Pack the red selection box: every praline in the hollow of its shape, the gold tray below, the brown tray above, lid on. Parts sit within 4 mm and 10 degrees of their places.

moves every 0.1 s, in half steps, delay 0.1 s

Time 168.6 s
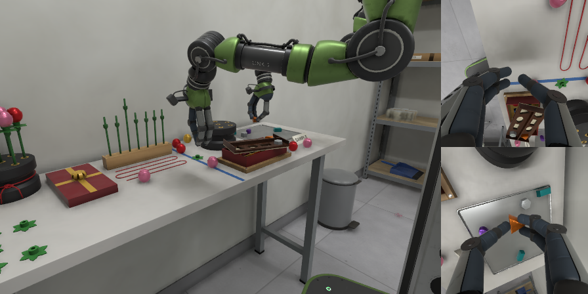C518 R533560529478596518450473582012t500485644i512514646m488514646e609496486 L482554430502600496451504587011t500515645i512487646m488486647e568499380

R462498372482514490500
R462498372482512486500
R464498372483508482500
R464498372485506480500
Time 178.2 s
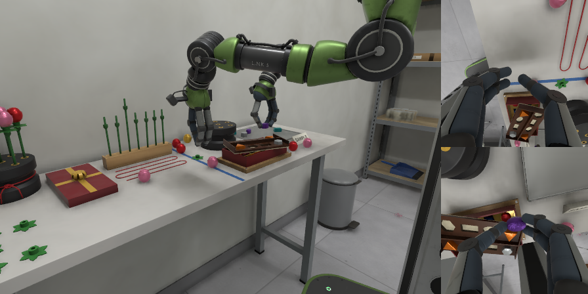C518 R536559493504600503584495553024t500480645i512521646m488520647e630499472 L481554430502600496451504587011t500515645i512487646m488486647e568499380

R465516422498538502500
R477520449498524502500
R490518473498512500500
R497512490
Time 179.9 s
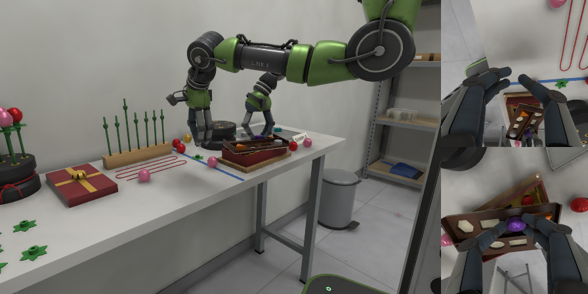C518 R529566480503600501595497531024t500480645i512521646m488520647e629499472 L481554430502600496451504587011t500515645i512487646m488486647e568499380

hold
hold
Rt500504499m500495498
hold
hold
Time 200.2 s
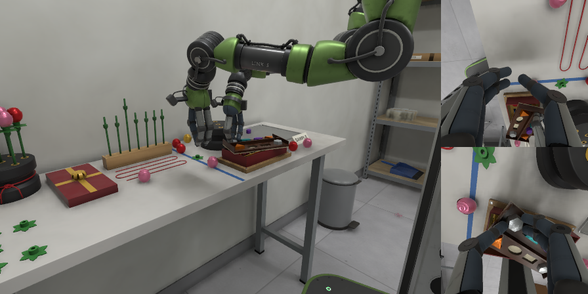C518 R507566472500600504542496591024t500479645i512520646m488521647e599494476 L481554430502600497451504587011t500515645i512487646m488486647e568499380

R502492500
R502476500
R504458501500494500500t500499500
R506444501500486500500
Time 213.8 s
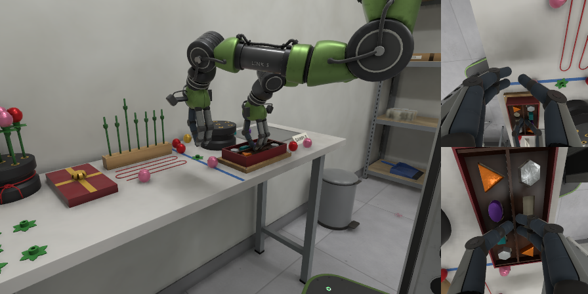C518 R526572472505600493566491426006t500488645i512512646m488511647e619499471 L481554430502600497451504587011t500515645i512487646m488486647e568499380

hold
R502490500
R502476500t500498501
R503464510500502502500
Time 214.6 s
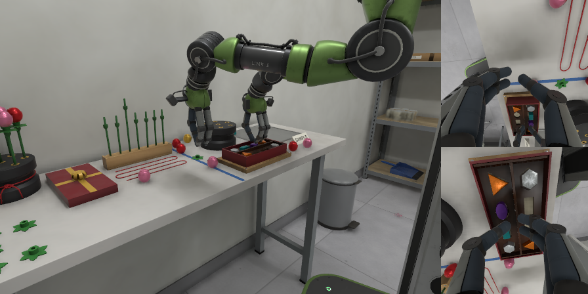C518 R526565478505600493561492421012t500485645i512514647m488514647e620499472 L481554430502600497451504587011t500515645i512487646m488486647e568499380

R506494632504548499500
R507498636504548499500
R505498637504548501500
R505498637504550501500
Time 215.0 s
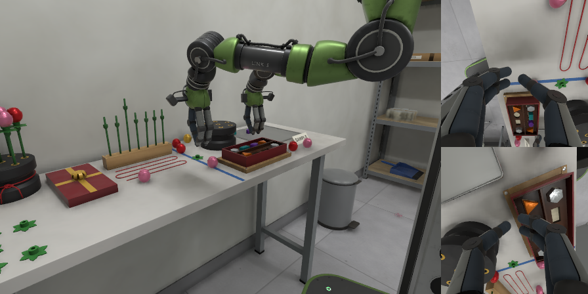C518 R527564497503600493540492409012t500485645i512514647m488514647e618498474 L481554430502600497451504587011t500515645i512487646m488486647e568499380

R507498636504550499500
R505498637504550499500
R505498637504548499500
R505500637504548499500
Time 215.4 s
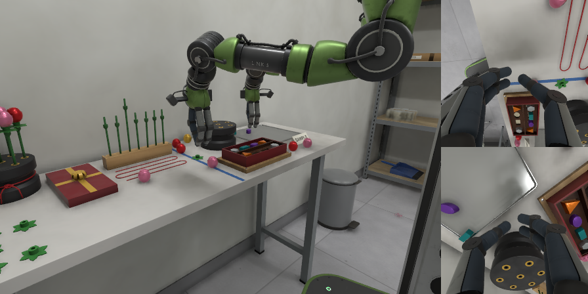C518 R528564521501600494512494401012t500485645i512514647m488514647e610497479 L481554430502600497451504587011t500515645i512487646m488486647e568499380

R507502634504548501500
R505512624504544501500
R507528606502538502500
R505538578502528500500
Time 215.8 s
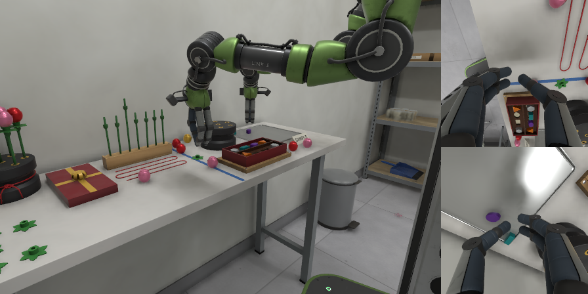C518 R529565544499600495483495402012t500485645i512514647m488514647e601493488 L481554430502600496451504587011t500515645i512487646m488486647e568499380

R504540546502518500500
R501530520
hold
R502504500
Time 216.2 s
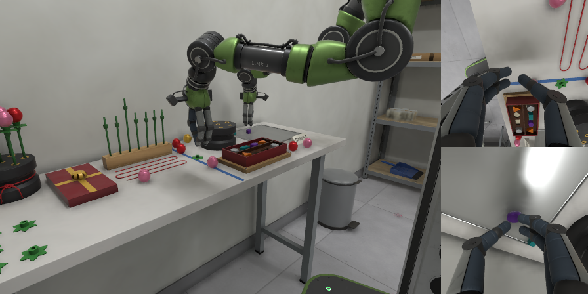C518 R529572555499600496470496405012t500485645i512514647m488514647e594490495 L481554430502600496451504587011t500515645i512487646m488486647e568499380

hold
hold
hold
hold
hold
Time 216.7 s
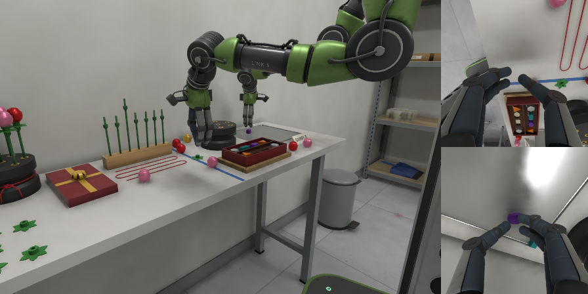C518 R529572555499600496470496405012t500485645i512514647m488514647e594489495 L481554430502600496451504587011t500515645i512487646m488486647e568499380

R500504498t500491500i500509500m500508500
R500510498t500490500i500510500m500509500
R500522498t500492500i500508500
R502530498
R502530498
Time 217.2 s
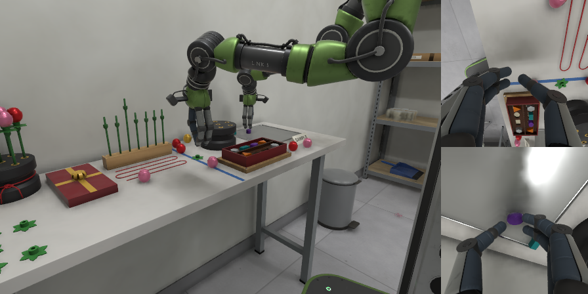C518 R529575555499600496470496405029t500476645i512522647m488522647e592488496 L481554430502600496451504587011t500515645i512487646m488486647e568499380

R502524498
hold
hold
hold
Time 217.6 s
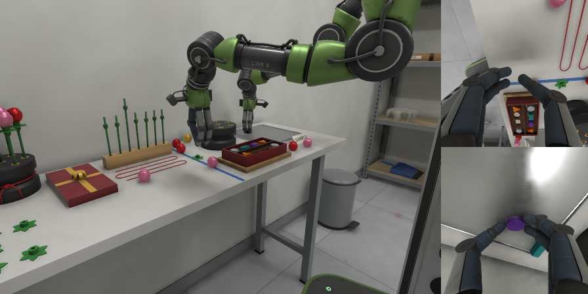C518 R529579555499600496470496405030t500476645i512523647m488523647e591488497 L481554430502600496451504587011t500515645i512487646m488486647e568499380

hold
Rt500505500i500495500m500495500
hold
Rt500505500i500495500m500495500
Rt500502499i500499499m500499499
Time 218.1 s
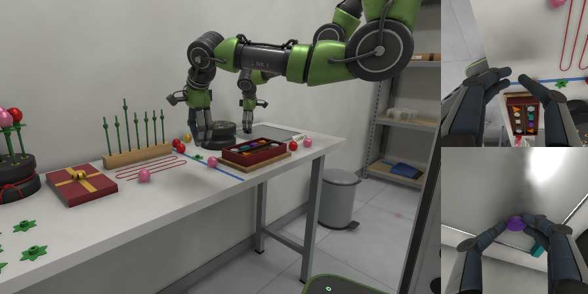C518 R529579555499600496470496405026t500478646i512521647m488521647e591488497 L481554430502600496451504587011t500515645i512487646m488486647e568499380

Rt500505498i500496498m500497498
Rm500496498
R502490500t500506498i500495499
R502476500
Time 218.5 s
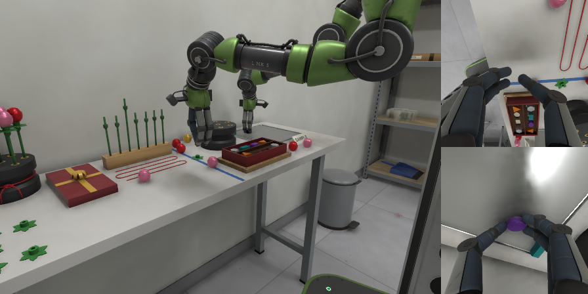C518 R529579555499600496470496405024t500479645i512520646m488520646e591488497 L481554430502600496451504587011t500515645i512487646m488486647e568499380

R501454494500502500500
R502432484t500505499m500496499
R502422457498508500500
R502426425498512500500
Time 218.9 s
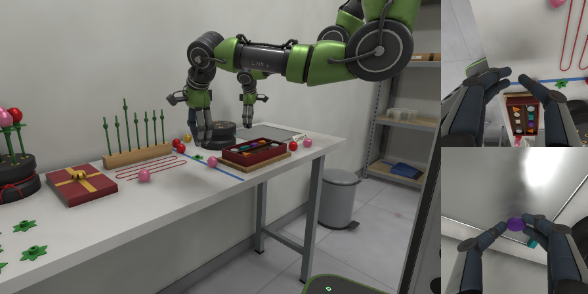C518 R529571553499600496469496405024t500479645i512520647m488520646e594489495 L481554430502600496451504587011t500515645i512487646m488486647e568499380

R501446393498518502500
R500470373500520502500
R501488363498522502500
R501496361498522502500
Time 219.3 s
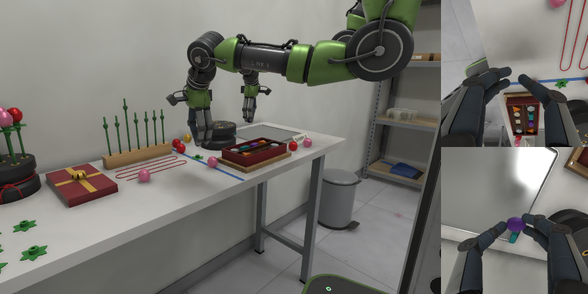C518 R528562535497600497460496409024t500479645i512520647m488520646e600494486 L481554430502600496451504587011t500515645i512487646m488486647e568499380

R501498361498522502500
R501500363498522502500
R501500363498524502500
R501500361496524503500
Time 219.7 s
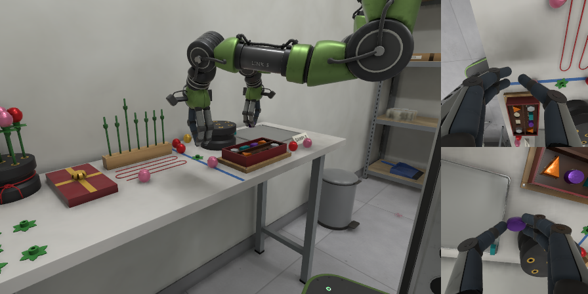C518 R528562509495600497447495416024t500479645i512520647m488520646e606496477 L481554430502600496451504587011t500515645i512487646m488486647e568499380

R501500361496522503500
R501500361496522503500
R501502363497520506500
R501504365494516513500
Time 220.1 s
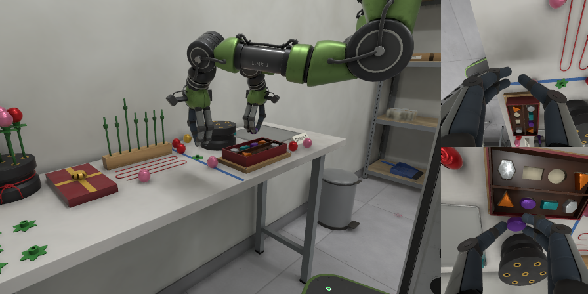C518 R527562488493600497437493423024t500479645i512520647m488520646e606496474 L481554430502600496451504587011t500515645i512487646m488486647e568499380

R503514376494514513500
R503526391493514509500
R501534419496516501500
R499530452499512492500
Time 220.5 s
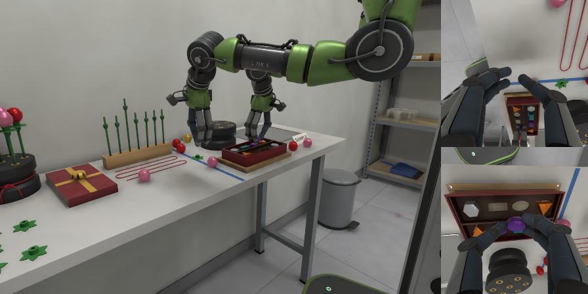C518 R527565467486599496431487429024t500479645i512520647m488520646e608497470 L481554430502600496451504587011t500515645i512487646m488486647e568499380

R497520480500508488500
hold
R502502500
hold
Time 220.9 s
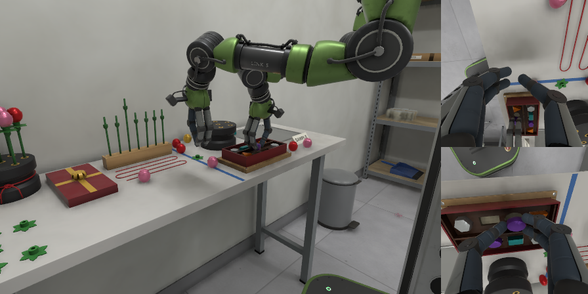C518 R526568463491600496427491432024t500479645i512520647m488520646e602495468 L481554430502600497451504587011t500515645i512487646m488486647e568499380

hold
hold
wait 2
R500502500498498502500
R502506502498494500500
